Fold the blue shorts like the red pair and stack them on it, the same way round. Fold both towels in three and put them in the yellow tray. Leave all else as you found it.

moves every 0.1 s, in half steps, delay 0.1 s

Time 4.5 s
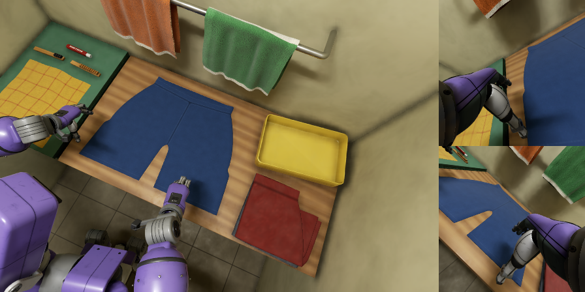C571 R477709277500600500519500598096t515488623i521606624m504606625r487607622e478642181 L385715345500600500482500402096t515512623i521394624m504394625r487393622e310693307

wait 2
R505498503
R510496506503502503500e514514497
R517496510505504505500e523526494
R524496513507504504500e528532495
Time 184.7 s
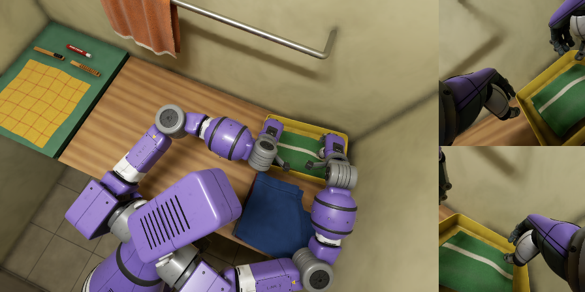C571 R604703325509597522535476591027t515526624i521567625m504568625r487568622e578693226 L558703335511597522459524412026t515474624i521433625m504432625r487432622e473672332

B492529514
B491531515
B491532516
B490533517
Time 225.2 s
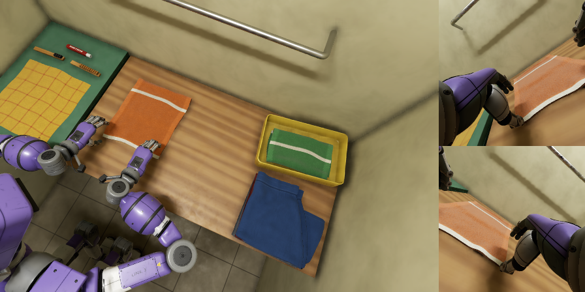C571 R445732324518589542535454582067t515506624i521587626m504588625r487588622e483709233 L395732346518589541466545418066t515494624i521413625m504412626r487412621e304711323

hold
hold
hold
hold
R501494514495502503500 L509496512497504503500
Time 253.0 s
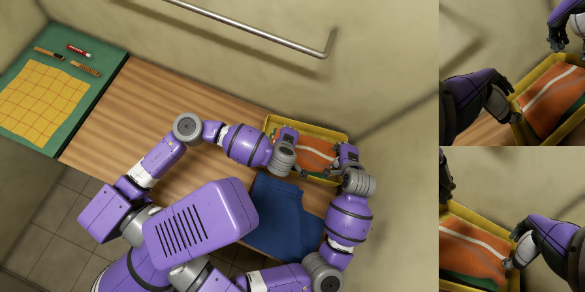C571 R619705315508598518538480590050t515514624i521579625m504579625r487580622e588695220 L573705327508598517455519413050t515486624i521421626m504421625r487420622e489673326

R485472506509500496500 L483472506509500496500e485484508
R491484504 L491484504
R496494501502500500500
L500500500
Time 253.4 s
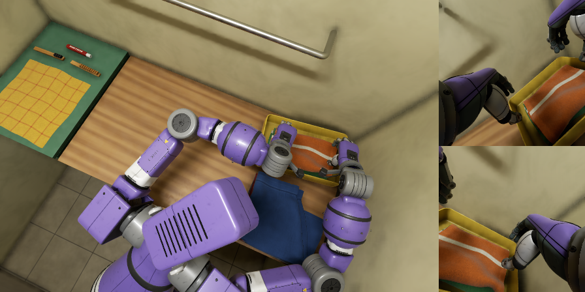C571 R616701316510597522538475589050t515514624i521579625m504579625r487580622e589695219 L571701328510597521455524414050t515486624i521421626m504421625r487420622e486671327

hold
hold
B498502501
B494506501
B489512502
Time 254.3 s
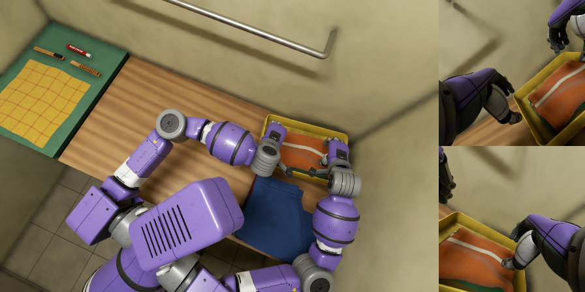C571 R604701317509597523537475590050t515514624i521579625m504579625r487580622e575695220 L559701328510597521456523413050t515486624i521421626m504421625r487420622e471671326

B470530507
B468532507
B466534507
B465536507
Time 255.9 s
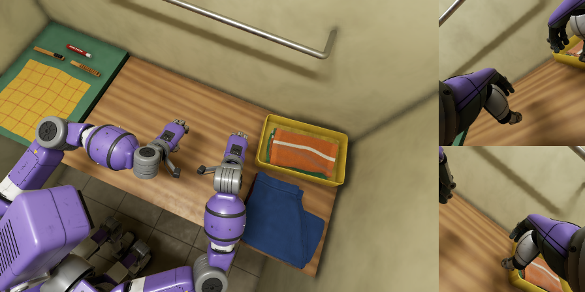C571 R522701320508597523530475592050t515514624i521579625m504579625r487580622e504695220 L476701327508597522463524410050t515486624i521421626m504421625r487420622e392671319

hold
hold
hold
hold
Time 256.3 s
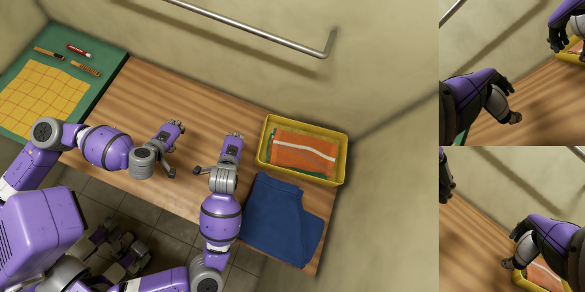C571 R522701320508597523530475592050t515514624i521579625m504579625r487580622e503695220 L476701327508597522463524410050t515486624i521421626m504421625r487420622e392671318

hold
hold
hold
hold
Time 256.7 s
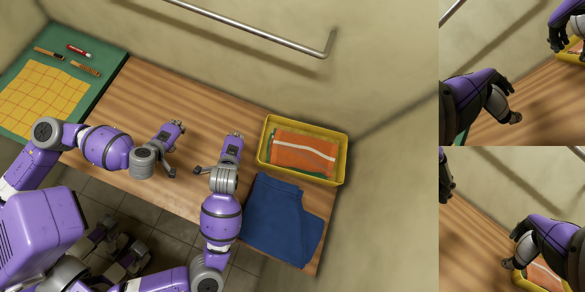C571 R522701320508597523530475592050t515514624i521579625m504579625r487580622e503695220 L476701327508597522463524410050t515486624i521421626m504421625r487420622e392671318

hold
hold
hold
hold
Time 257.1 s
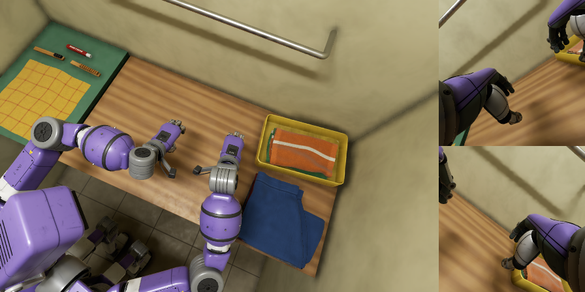C571 R522701320508597523530475592050t515514624i521579625m504579625r487580622e503695220 L476701327508597522463524410050t515486624i521421626m504421625r487420622e391671318

hold
hold
hold
hold
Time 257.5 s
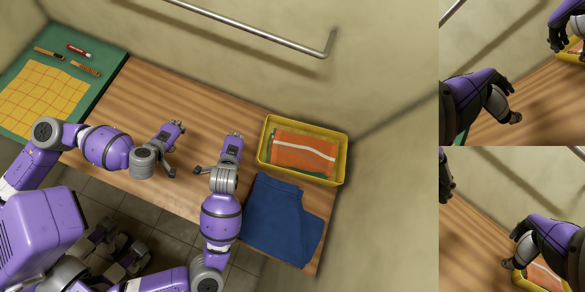C571 R522701320508597523530475592050t515514624i521579625m504579625r487580622e503695220 L476701327508597522463524410050t515486624i521421626m504421625r487420622e391671318

done
